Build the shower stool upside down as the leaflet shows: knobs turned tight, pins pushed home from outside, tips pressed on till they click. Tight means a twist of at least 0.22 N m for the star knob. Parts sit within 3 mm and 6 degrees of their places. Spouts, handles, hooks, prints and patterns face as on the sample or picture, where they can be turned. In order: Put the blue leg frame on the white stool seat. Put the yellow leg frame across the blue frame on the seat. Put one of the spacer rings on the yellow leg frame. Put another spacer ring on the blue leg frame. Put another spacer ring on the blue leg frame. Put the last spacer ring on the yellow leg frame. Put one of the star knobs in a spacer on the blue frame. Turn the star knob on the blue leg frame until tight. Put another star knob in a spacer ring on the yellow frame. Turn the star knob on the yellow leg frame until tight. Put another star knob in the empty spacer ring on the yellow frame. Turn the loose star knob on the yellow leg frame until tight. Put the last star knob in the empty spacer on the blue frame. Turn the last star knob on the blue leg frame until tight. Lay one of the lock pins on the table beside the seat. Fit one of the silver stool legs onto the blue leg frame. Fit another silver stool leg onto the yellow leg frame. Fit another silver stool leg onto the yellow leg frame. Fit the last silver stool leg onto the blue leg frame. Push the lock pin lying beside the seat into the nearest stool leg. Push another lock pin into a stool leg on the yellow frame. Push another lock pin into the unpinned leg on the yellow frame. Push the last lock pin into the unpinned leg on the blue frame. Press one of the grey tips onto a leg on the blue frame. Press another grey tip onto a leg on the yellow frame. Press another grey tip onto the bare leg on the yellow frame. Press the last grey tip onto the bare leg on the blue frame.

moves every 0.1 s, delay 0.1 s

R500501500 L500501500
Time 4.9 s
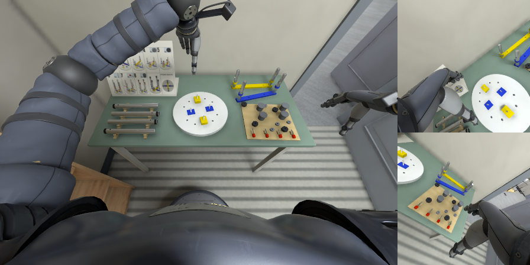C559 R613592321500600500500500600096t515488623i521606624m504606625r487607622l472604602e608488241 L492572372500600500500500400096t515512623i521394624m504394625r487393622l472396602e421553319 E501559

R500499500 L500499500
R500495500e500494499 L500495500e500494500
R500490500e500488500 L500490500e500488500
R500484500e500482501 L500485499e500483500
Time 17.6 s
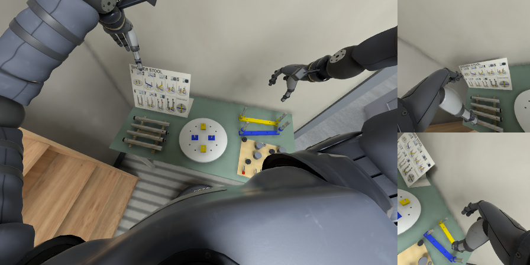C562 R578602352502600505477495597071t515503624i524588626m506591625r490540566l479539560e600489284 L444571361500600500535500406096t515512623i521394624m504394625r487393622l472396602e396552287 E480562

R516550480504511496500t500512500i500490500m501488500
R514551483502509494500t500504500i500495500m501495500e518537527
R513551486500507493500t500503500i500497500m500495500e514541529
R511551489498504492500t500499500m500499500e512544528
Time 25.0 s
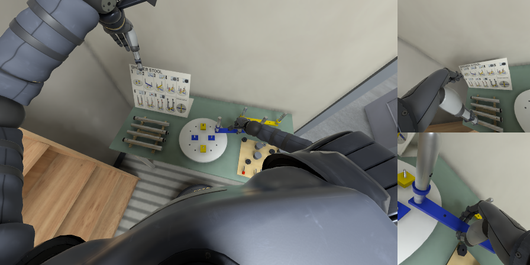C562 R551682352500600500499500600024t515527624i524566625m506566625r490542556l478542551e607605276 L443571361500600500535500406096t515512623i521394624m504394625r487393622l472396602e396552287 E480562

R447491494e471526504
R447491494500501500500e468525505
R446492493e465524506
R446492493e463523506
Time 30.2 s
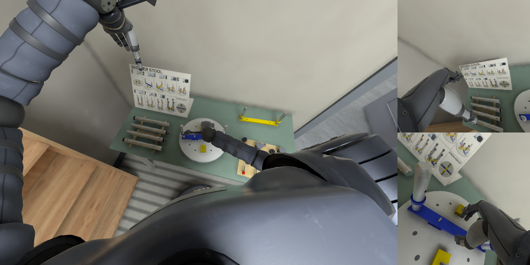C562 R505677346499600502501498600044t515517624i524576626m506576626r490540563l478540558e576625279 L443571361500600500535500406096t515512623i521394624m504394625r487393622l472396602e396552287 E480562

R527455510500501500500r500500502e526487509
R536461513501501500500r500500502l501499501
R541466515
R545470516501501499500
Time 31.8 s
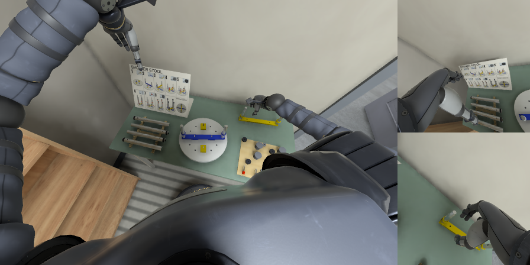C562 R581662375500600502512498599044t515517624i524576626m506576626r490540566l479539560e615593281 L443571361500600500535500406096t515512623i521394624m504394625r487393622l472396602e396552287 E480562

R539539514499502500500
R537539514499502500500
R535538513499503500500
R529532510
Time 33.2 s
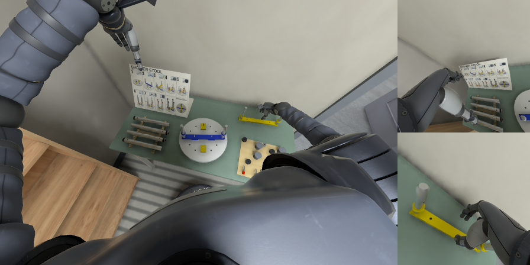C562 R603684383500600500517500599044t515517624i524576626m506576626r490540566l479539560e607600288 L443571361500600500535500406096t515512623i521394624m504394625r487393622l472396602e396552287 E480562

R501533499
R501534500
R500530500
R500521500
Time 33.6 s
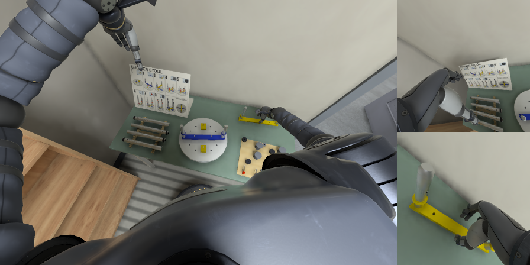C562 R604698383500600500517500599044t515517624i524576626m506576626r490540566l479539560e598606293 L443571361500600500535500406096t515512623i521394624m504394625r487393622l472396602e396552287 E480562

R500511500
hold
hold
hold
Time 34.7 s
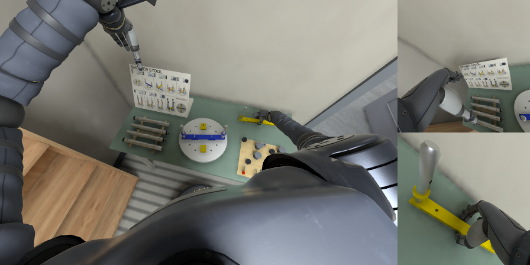C562 R604702383500600500517500599036t515521624i524572626m506571626r490540566l479539560e596607295 L443571361500600500535500406096t515512623i521394624m504394625r487393622l472396602e396552287 E480562

Rt500504500i500495500m500494500
Rt500504500i500494500m500494500
Rt500504500i500494500m500500499
Rt500501500i500499500m500498499
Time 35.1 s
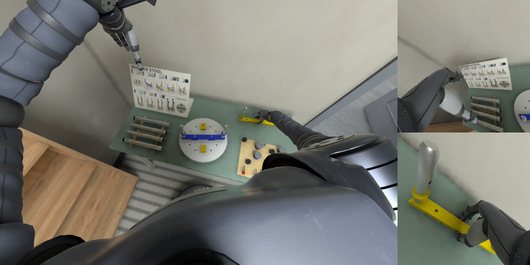C562 R604702383500600500517500599028t515524625i524566626m507566626r490540566l479539560e596607295 L443571361500600500535500406096t515512623i521394624m504394625r487393622l472396602e396552287 E480562

Rt501512497i499495498m500493497r500501499l500501499
Rt502523493i498490496m499488496r500500497l500500497
R500502500t503530489i498486495m499486494
Rt503528490r500500497l501500497
Rt503528490m499486494r500500497l501501497
R500501500i498486496
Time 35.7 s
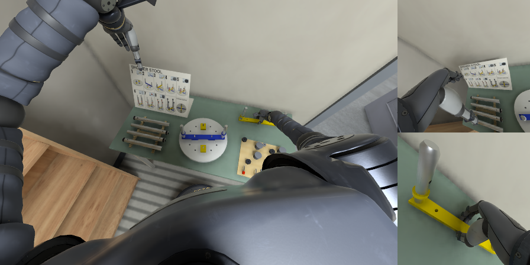C562 R604702383500600500517500599024t515526624i524565625m506565625r490540561l479539556e595607295 L443571361500600500535500406096t515512623i521394624m504394625r487393622l472396602e396552287 E480562

Rr500500497l500500498
Rl500500498
Rr500501497l500500498
R500494500
R499482500l500501498
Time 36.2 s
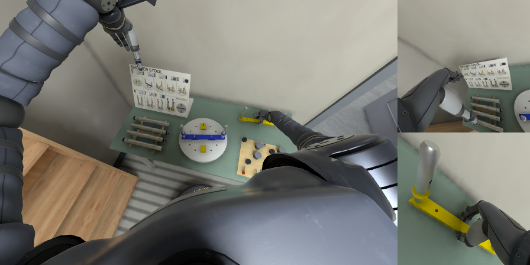C562 R604702383500600500517500599024t515526624i524565625m506565625r491540558l479540553e596607294 L443571361500600500535500406096t515512623i521394624m504394625r487393622l472396602e396552287 E480562

R495470502500497500500
R486462502500494500500r499501499e525480491
R474463504500489500500
R463469506500485500500t502528490r499501499l500501499
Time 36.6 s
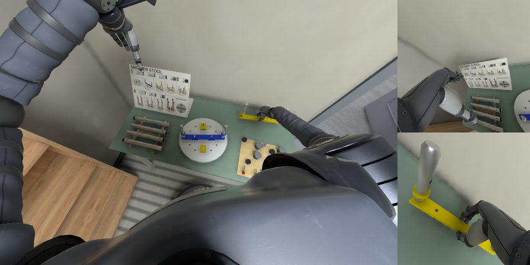C562 R601691383500600500513500599024t515526624i524565625m506565625r490541557l479541551e603603290 L443571361500600500535500406096t515512623i521394624m504394625r487393622l472396602e396552287 E480562

R456475506499482500500
R454476507500481500500
R454477506500481501500
R456478504500481501500
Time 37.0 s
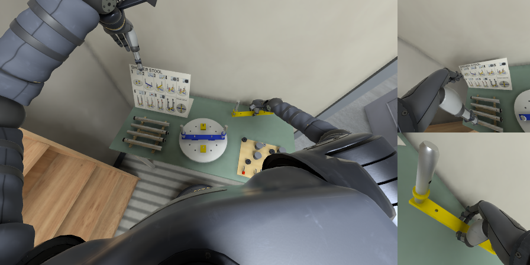C562 R581678386501600500484500599024t515526624i524565625m506565625r490542556l478542551e607596293 L443572361500600500535500406096t515512623i521394624m504394625r487393622l472396602e396552287 E480562

R457479502500481500500
R457482500500482500500
R458484497500482501500
R459486494500481501500
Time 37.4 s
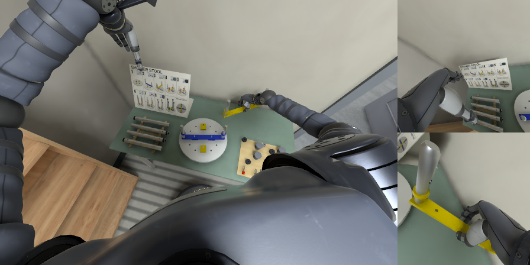C562 R563670386501600500458500591024t515526624i524565625m506565625r490542556l478542551e606594298 L443572361500600500535500406096t515512623i521394624m504394625r487393622l472396602e396552287 E480562

R460488492500481500500
R461491489500482500500
R462493486500482501500
R463494484500481501500
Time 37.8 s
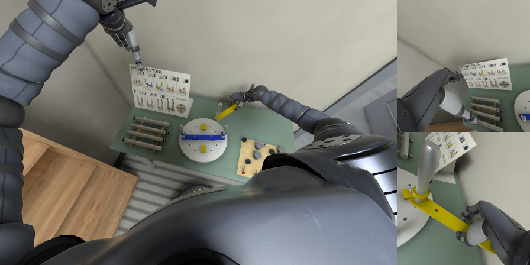C562 R548666383501600500438501578024t515526624i524565625m506565625r490542556l478542551e604595300 L443572361500600500535500406096t515512623i521394624m504394625r487393622l472396602e396552287 E480562

R464496481500481500500
R464498479500482500500
R465501476499482500500
R467503474500481500500
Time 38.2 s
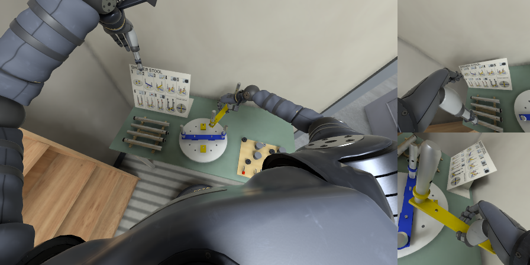C562 R530664374500600500417500555024t515526624i524565625m506565625r490542556l478542551e599597303 L443572361500600500535500406096t515512623i521394624m504394625r487393622l472396602e396552287 E480562

R468504471500481500500
R468506469500482500500
R469508467500482501500
R470509465499481501500
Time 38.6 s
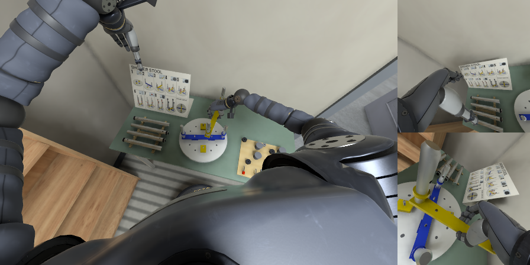C562 R519666363501600500406501533024t515526624i524565625m506565625r490542556l478542551e597599303 L443572361500600500535500406096t515512623i521394624m504394625r487393622l472396602e396552287 E480562

R471512466499482500500
R471517468500483500500
R478521475500487500500
R489523486500493500500
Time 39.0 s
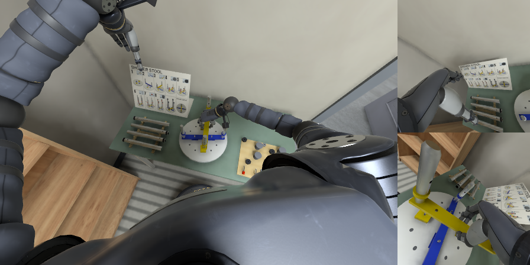C562 R505673347500600500400500504024t515526624i524565625m506565625r490542556l478542551e589606303 L443572361500600500535500406096t515512623i521394624m504394625r487393622l472396602e396552287 E480562

R497519495
R500509499
hold
R500499501500500500500
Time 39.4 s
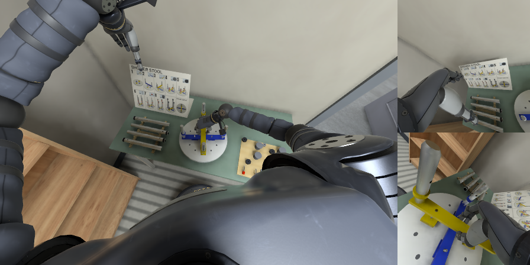C562 R503679345500600500400500501024t515526624i524565625m506565625r490542556l478542551e588607303 L443572361500600500535500406096t515512623i521394624m504394625r487393622l472396602e396552287 E480562

R500500500
hold
hold
hold
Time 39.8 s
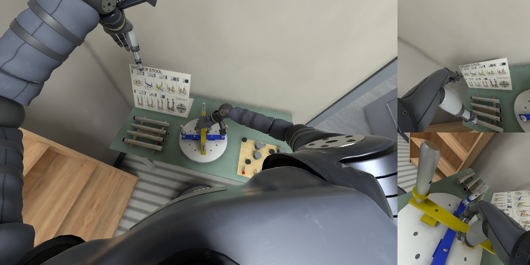C562 R503679345500600500400500501024t515526624i524565625m506565625r490542556l478542551e588607303 L443572361500600500535500406096t515512623i521394624m504394625r487393622l472396602e396552287 E480562

R500501500
R500503500500501501500
R500505500499502501500
R500506500499502501500t502527491i498485495m500486495r500501500
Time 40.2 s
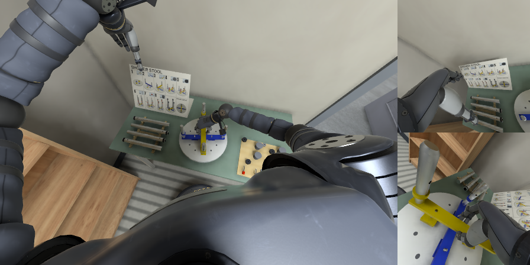C562 R503680345500600500400500502024t515526624i524565625m506565625r490542556l478542551e587608302 L443572361500600500535500406096t515512623i521394624m504394625r487393622l472396602e396552287 E480562

R500506500500502501500
R500506500500502501500
R500506500
R500505500
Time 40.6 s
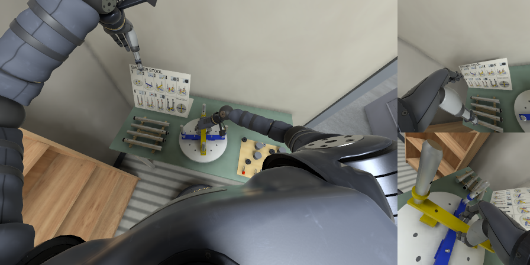C562 R503682345498600499400498505024t514526624i524565625m507566626r490543556l478542551e587609301 L443572361500600500535500406096t515512623i521394624m504394625r487393622l472396602e396552287 E480562

R500505500
R500506500
R500506499
R500506500
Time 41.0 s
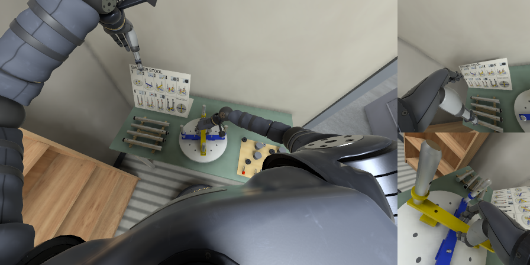C562 R503684345498600499400498505024t514526624i524565625m507565626r490543556l478542551e586610301 L443572361500600500535500406096t515512623i521394624m504394625r487393622l472396602e396552287 E480562

R500506500
R500506500
R500505500
R500505500
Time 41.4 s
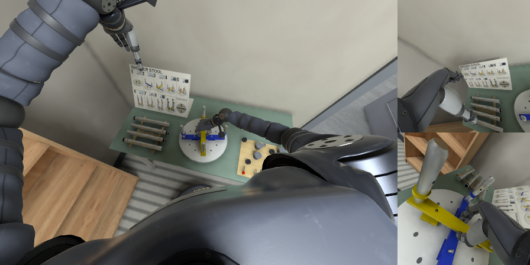C562 R503687345498600499400498505024t514526624i524565625m507566626r490543556l478542551e584611301 L443572361500600500535500406096t515512623i521394624m504394625r487393622l472396602e396552287 E480562

R500506500
R500506500
R500505500
hold
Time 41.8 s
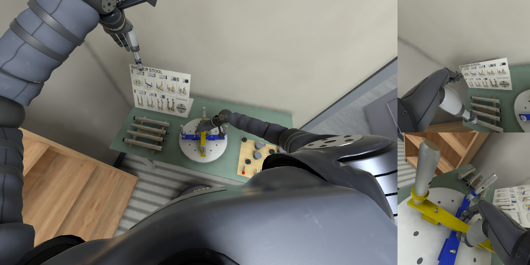C562 R503690345498600499400498505024t514526624i524565625m507565626r490543556l478542551e583612300 L443572361500600500535500406096t515512623i521394624m504394625r487393622l472396602e396552287 E480562

hold
Rt504528491m499485494
hold
Rt502514496i498493498m500492497
Rt499500500i500501500m500500501
R500500500t500499500i500502500m500502500
Rt500498500i501503500m500503500
R500500500t500497500i500503500m500504499
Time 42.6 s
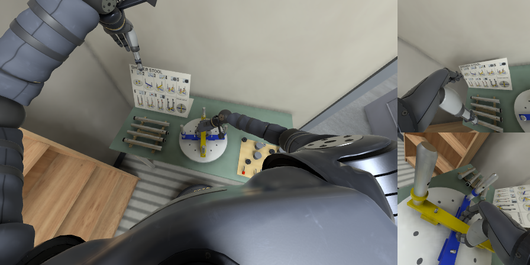C562 R503690345498600499400498505029t514523624i524567625m507568626r490543556l478542551e583612301 L443572361500600500535500406096t515512623i521394624m504394625r487393622l472396602e396552287 E480562

R500499500t500493500i500507500m500508500r500499502l500499501
R500495500i500508500m500508500r500497503l501498505
R500488500t501496500i500506500r500498506l500499504
R500480500r500499504l501498504
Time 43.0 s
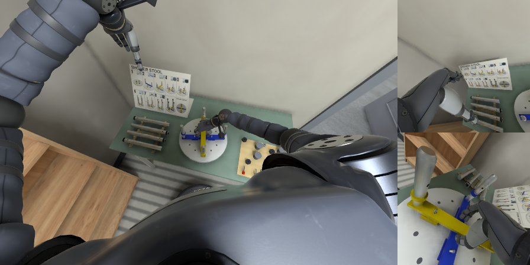C562 R503687345498600499400498505043t514517624i524575626m507576626r490540560l478540554e585611301 L443572361500600500535500406096t515512623i521394624m504394625r487393622l472396602e396552287 E480562

R500474500l500499504
R500474499r500500502l501499504
R500480500r500500502l500501503e510490506
R500489499r500500502l501500502
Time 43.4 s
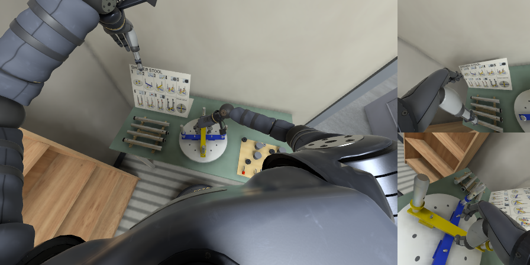C562 R503676345498600499400498505044t515517624i524576626m507577626r490540563l479539558e589606303 L443571361500600500535500406096t515512623i521394624m504394625r487393622l472396602e396552287 E480562

R500496500r500500502l500500501
Rr500500502
Rr500500502
hold
R500495500
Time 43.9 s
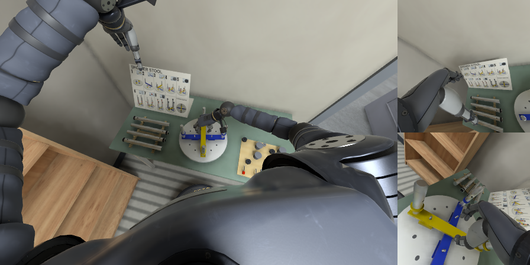C562 R503675345498600499400498505044t515517624i524576626m507577626r490540566l478539560e590606303 L443571361500600500535500406096t515512623i521394624m504394625r487393622l472396602e396552287 E480562

R500484500
R500478500
R500479499
R500485499
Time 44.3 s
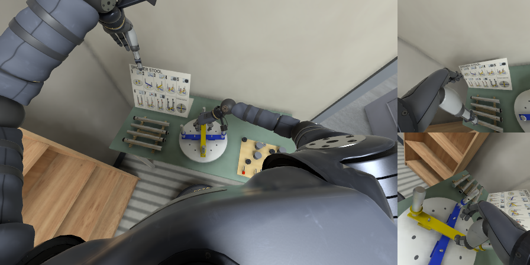C562 R503669345498600499400498505044t515517624i524576626m507577626r490540566l478539560e592603304 L443571361500600500535500406096t515512623i521394624m504394625r487393622l472396602e396552287 E480562

R500493500
hold
hold
Ri499501500
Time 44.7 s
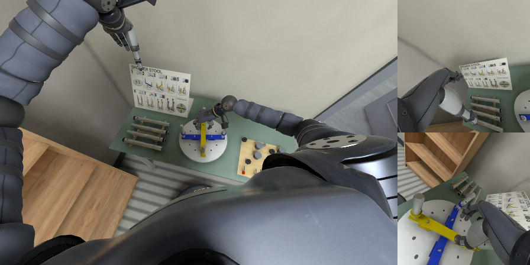C562 R503664345498600499400498505044t515517624i524576626m507577626r490540566l478539560e593602305 L443571361500600500535500406096t515512623i521394624m504394625r487393622l472396602e396552287 E480562

Rt500497501i499505501m499495498
Rt500489501i497514501m498482487
Rt500479500i494523500m499469468
Rt500476498i494523497m500474458
Rt500481498i494515497m501486467
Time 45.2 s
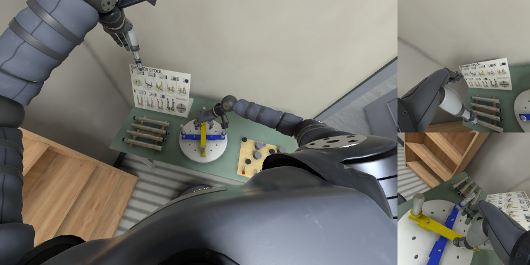C562 R503665345498600499400498505056t515502625i520596627m505550603r490540566l478539560e593602305 L443571361500600500535500406096t515512623i521394624m504394625r487393622l472396602e396552287 E480562

hold
Rm500499494
Rm500500495
hold
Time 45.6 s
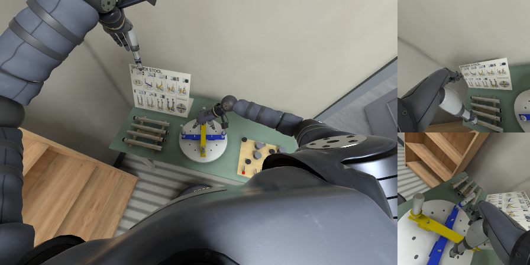C562 R503665345498600499400498505070t515488623i515604624m506543578r490540566l478539560e593602305 L443571361500600500535500406096t515512623i521394624m504394625r487393622l472396602e396552287 E480562

R501499500t500509501i500496501
R505488501500502502500t500516501i500488501
R512478503499504504500t500516499i500488501
R526477506499508508500t500512493i500492499
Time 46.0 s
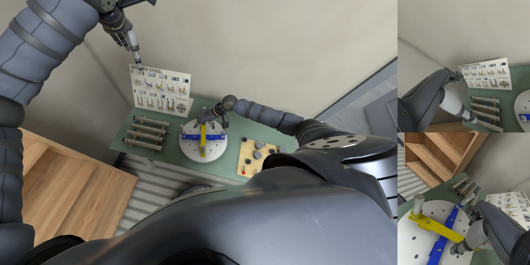C562 R504662345497600499400497506060t515496624i515598626m506543574r490540566l478539560e594601304 L443571361500600500535500406096t515512623i521394624m504394625r487393622l472396602e396552287 E480562

R537483507498513511500t501512485i500491490
R542488508498516511500t501510485i500489484
R542493509499517510500t501511489i501490484
R541499509499518506500t501510495i501491490
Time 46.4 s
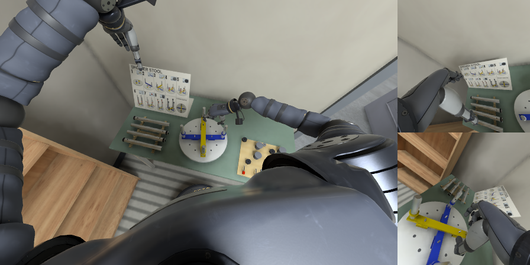C562 R519653349482598499405483526032t516515609i515580614m506543574r490540566l478539560e611590295 L443571361500600500535500406096t515512623i521394624m504394625r487393622l472396602e396552287 E480562

R539504508499519503500t501505498i501496496
R536507508499519500500t500503499i501495498m500500499r500500499l501500499
R534511507498519498500t499500500i500497500m500501500r500501500l501500500
R532514507498519496500t500501500i500496501r500500501
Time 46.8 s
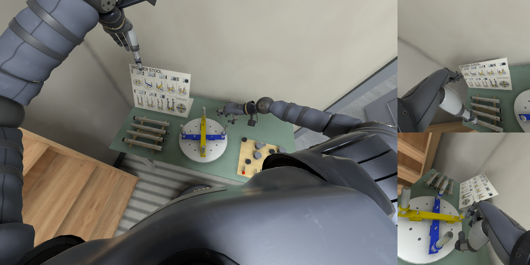C562 R534654352478597502415479548022t517522606i517574607m506543574r490540566l479539559e617582290 L443571361500600500535500406096t515512623i521394624m504394625r487393622l472396602e396552287 E480562

R531515506498519495500t500501500r500500501
R531516504499519495500i500497499
R532517502498519495500t501507498i502491497m500500497r500500497l500500498
R535519499498519495500t500501499i500497499m501500500r500500499l500501500
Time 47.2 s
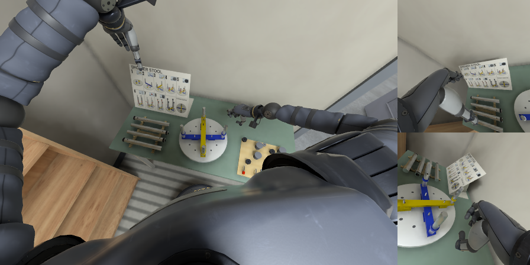C562 R549661355486599505433486573018t516523606i517569607m506544574r490540566l479539560e621578286 L443571361500600500535500406096t515512623i521394624m504394625r487393622l472396602e396552287 E480562

R538520496498519495500t500499500i499502501m500500501l500500501
R541522492498520496500i499505502r500500501l500500501
R543523489498520496500r500500501
R545524484498519497500
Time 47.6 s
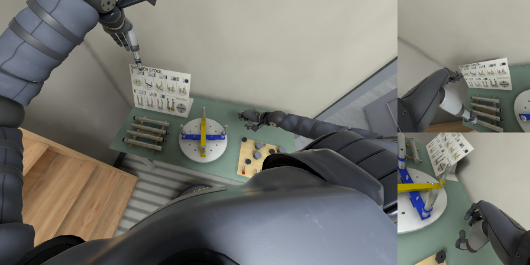C562 R563668354492600505452492587017t516524606i517569607m506544574r490540565l479539560e622583276 L443571361500600500535500406096t515512623i521394624m504394625r487393622l472396602e396552287 E480562

R547525481498519497500
R547525478498518498500
R546525477498517498500
R545525478498517498500
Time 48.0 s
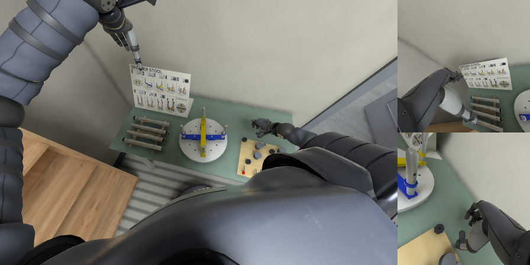C562 R586679345497600503481497598018t516524606i517570608m506544574r490540566l479539560e620590257 L443571361500600500535500406096t515512623i521394624m504394625r487393622l472396602e396552287 E480562

R543524480498516498500
R534519483498513499500
R524514488499509499500
R512508494500505499500
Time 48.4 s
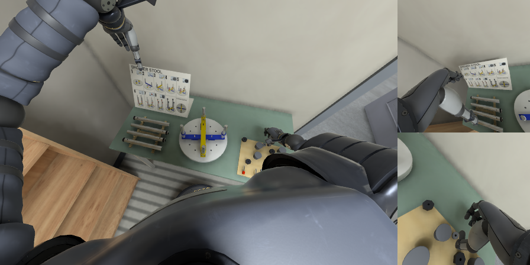C562 R603688337499600500502500600018t516524606i517570608m506544574r490540566l479539560e617594249 L443571361500600500535500406096t515512623i521394624m504394625r487393622l472396602e396552287 E480562

R504503498
hold
hold
hold
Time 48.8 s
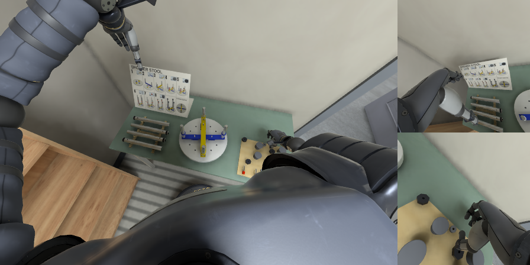C562 R605689336500600501505499600018t516524606i517570608m506544574r490540566l479539560e617595247 L443571361500600500535500406096t515512623i521394624m504394625r487393622l472396602e396552287 E480562

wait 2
R499512501499500500500
R499523501
R500529500
R501530500
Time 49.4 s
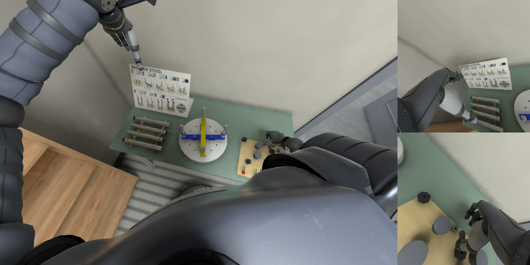C562 R605694336500600500505500600018t517524606i517570608m506544574r490540566l479539560e615598250 L443571361500600500535500406096t515512623i521394624m504394625r487393622l472396602e396552287 E480562

R500526500500501500500
R500519500
R500511500
hold
